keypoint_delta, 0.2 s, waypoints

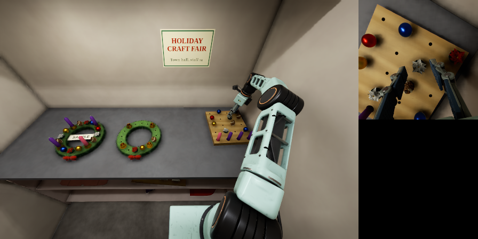R 375 638 685, -13 98 12, 70 1 71, 53. Base. Camera 726, 0 72 70, 100 0 0

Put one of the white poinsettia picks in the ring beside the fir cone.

R500524500500500500500500500 B500500500
